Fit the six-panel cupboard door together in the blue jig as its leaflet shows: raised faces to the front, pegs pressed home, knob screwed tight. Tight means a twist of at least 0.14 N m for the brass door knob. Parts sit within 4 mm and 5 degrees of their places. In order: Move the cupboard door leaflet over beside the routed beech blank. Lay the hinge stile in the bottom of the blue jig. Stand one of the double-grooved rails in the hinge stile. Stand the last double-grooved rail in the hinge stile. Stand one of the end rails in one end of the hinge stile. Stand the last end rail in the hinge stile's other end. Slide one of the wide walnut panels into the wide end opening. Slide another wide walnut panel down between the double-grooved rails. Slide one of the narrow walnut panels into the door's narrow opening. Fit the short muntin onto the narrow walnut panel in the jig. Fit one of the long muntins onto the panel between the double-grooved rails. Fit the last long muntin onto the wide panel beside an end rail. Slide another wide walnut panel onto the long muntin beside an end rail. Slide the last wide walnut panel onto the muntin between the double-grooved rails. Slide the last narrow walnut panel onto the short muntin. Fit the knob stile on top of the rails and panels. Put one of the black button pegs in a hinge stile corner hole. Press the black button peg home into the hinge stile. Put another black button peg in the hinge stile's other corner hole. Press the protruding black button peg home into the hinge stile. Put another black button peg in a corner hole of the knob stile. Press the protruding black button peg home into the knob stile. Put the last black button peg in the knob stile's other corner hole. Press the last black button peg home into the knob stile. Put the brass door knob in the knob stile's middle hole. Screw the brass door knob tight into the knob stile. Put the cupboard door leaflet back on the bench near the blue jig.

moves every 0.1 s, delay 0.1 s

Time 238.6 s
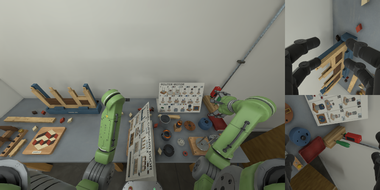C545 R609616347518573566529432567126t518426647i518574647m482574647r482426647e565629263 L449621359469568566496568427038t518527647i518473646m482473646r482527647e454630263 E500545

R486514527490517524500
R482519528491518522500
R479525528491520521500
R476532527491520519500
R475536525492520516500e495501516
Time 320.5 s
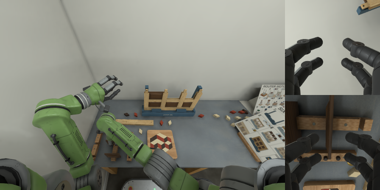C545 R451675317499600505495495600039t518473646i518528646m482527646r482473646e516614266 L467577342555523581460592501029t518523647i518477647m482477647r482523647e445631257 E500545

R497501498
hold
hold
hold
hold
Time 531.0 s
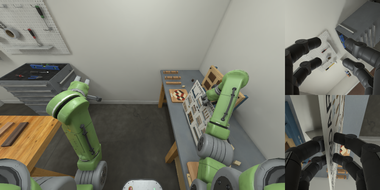C545 R603624356509595531400509501000t519495646i518507646m482505645r482493646e567608280 L422580343458539582461574445034t518525646i518475646m482475647r482525647e448627262 E500545

hold
hold
hold
hold
hold
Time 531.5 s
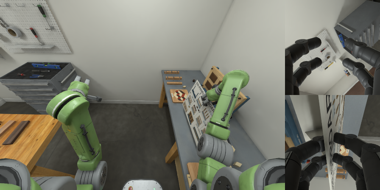C545 R603624355509595531400509501000t519495646i518507646m482505645r482493646e568608279 L422581343458540582461574445034t518525646i518475646m482475647r482525647e449626261 E500545

hold
hold
hold
R510501503
R521507507500499499500
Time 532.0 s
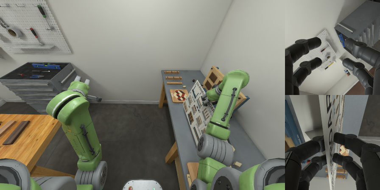C545 R603624355509595531400509501000t519495646i518507646m482505645r482493646e568608280 L422581343458539582461574445034t518525646i518475646m482475647r482525647e448626261 E500545

R526512508
R524513507501499499500
R514508504
hold
hold
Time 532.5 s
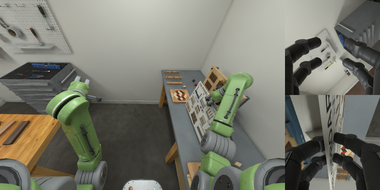C545 R614630359509595531400509500000t519495646i518507646m482505645r482493646e573610283 L422581343458540582461574445034t518525646i518475646m482475647r482525647e448626261 E500545

hold
hold
hold
R499499500
hold
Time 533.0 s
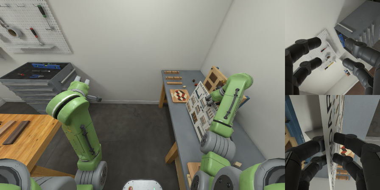C545 R614629359509595531400510500000t519495646i518507646m482505645r482493646e574610283 L422581343458539582461574445034t518525646i518475646m482475647r482525647e449627261 E500545

hold
hold
hold
R499509497499500500500
R499519496
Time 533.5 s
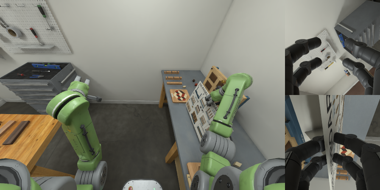C545 R614630360509595531400510500000t519495646i518507646m482505645r482493646e573610283 L422581343458539582461574445034t518525646i518475646m482475647r482525647e448626261 E500545

R499522496499500500500
R499516497
R500512498
R502508498500499501500
R507504498500500503500
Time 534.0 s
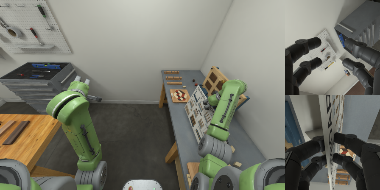C545 R614640359509595530400509499000t519495646i518507646m482505645r482493646e572616281 L422581343458540582461574445034t518525646i518475646m482475647r482525647e448626261 E500545

R511501498500500504500
R513501499500500505500
R514501499500500506500
R514501499500500506500
R513501498500500505500
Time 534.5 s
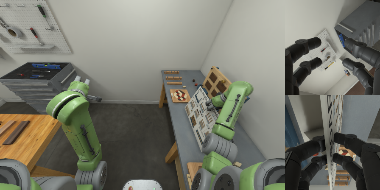C545 R620642359500596529400501499000t519495646i518507646m482505645r482493646e578613283 L422581343458539582461574445034t518525646i518475646m482475647r482525647e448627261 E500545

R512501498500500505500
R512501498500500505500
R513501498500500505500
R512501499500500505500
R511502499500500505500
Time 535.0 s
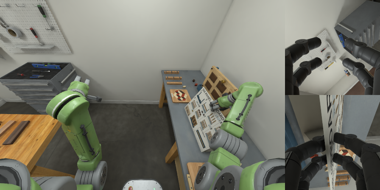C545 R627644359490595529401490499000t519495646i518507646m482505645r482493646e585609285 L422581343458539582461574445034t518525646i518475646m482475647r482525647e448627261 E500545

R510502498500500504500
R510503498500501504500
R509503499500501504500
R509504499500500504500
R510504499500500504500
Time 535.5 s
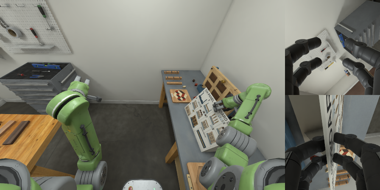C545 R633646359482594529402481499000t519495646i518507646m482505645r482493646e592605287 L422581343458539582461574445034t518525646i518475646m482475647r482525647e448627261 E500545

R510504499500500505500t499525483i501464475m501470481r501534476
R509505499500500505500
R509505499500500504500
R509504499500500504500
R509504499500500504500
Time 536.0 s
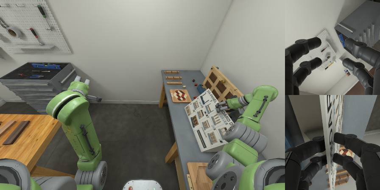C545 R638648359473592530404472499000t518495646i518507646m482505645r482493646e599600288 L422581343458539582461574445034t518525646i518475646m482475647r482525647e448627261 E500545

R508504498500500503500
R505502498500501502500
hold
hold
hold
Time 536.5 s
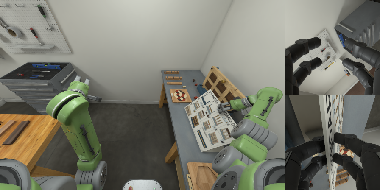C545 R642650359468590530406466499000t518495646i518507646m482505645r482493646e603597289 L422581343458539582461574445034t518525646i518475646m482475647r482525647e448627261 E500545

R498499499t500513493i500480490m501484492r500519490
Rt500499500i500499500m500499500r500501500
Ri500501500m500501500r500499500
Rt500499500i500502500m500502500r500499500
Rt500499499r500499499
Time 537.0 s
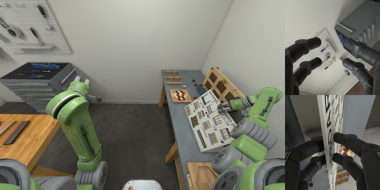C545 R642650359468590530406467499000t518492646i518509646m482506646r482490647e604597290 L422581343458539582461574445034t518525646i518475646m482475647r482525647e448627261 E500545

Rt500498499i500502500m500502500r500499499
Rt500491500i500509500m500509501r500492500
Rt500483500i500514500m500515501r500484500
Rt500481500i500518500m500519500r500480500
Rt500484500i500517500m500518500r500483500
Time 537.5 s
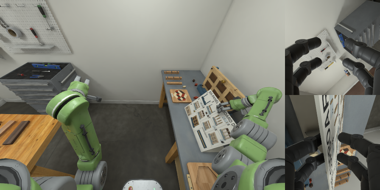C545 R642650359468590530406467499023t518479646i518519646m482517647r482480646e604597289 L422581343458539582461574445034t518525646i518475646m482475647r482525647e448627261 E500545

Rr500490500
Rm500507500
hold
hold
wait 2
R502489495
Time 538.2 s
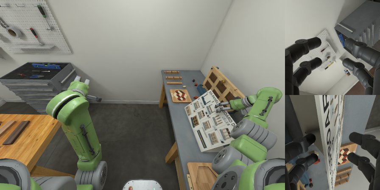C545 R642650359468590530406467499050t518467646i518533646m482533646r482467646e604597290 L422581343458539582461574445034t518525646i518475646m482475647r482525647e448627261 E500545

R506480492
R508474490
R505473490
R495469493
R484467496
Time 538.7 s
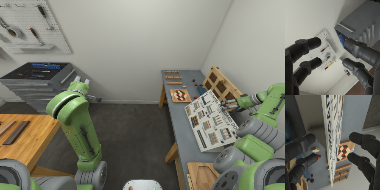C545 R645639355468590530406467499050t518467646i518533646m482533646r482467646e605592288 L422580343458539582461574445034t518525646i518475646m482475647r482525647e448627261 E500545

R477465498
R475465498
R477468498
R482474497
R490485498
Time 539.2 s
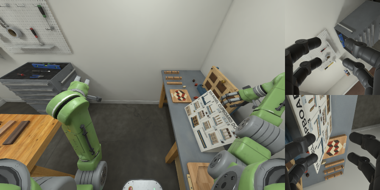C545 R635622355469590530405468500050t518467646i518533646m482533646r482467646e599585286 L422581343458540582461574445034t518525646i518475646m482475647r482525647e448627261 E500545

hold
R498499499
hold
hold
hold
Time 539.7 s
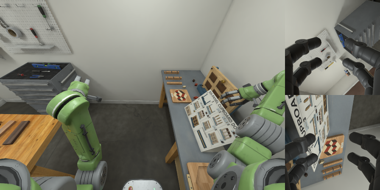C545 R633620354468590530406467499050t518467646i518533646m482533646r482467646e597583286 L422581343458539582461574445034t518525646i518475646m482475647r482525647e448626261 E500545

hold
hold
hold
hold
hold
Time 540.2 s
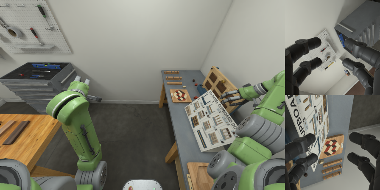C545 R633620354468590530406467499050t518467646i518533646m482533646r482467646e597583286 L422581343458539582461574445034t518525646i518475646m482475647r482525647e448627261 E500545

hold
hold
hold
hold
hold
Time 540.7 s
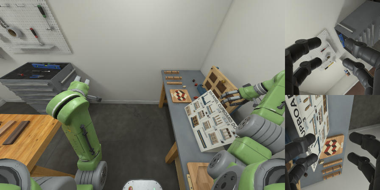C545 R633620354468590530406467499050t518467646i518533646m482533646r482467646e597583286 L422581343458539582461574445034t518525646i518475646m482475647r482525647e448627261 E500545

done
